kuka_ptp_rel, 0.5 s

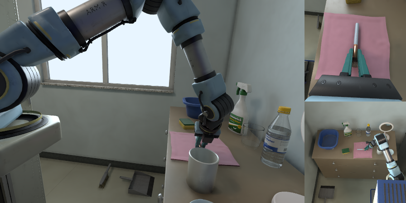R joints 58 49 -15 107 81 43 42, 477 -611 24, 56 0 -83, 0 -100 0, 14. Torso joints 671. Camera -91 -477 328, 97 12 -23, 14 -99 4

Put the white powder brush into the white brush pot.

PTP_REL {A1 -12.08, A2 -11.22, A3 -14.98, A4 0.61, A5 -27.58, A6 2.83, A7 27.12}
GRIP(9.0)
